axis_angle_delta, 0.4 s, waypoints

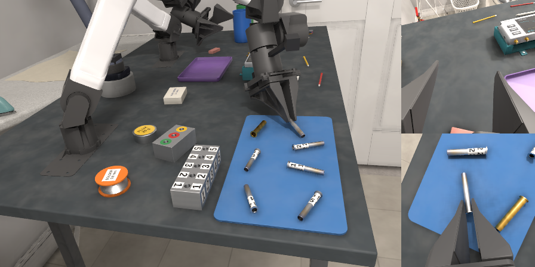R 464 -222 916, 22 -48 -85, -86 -51 7, 11. L 265 325 996, 89 -22 -39, -35 -90 -28, 75. Camera 447 -806 1204, -23 85 -48, 97 21 -10

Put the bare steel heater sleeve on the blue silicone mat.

right position: 0.3 0.1 -1.2; rotation: 0.81 -0.57 0.13 1.9; gripper: 0.9
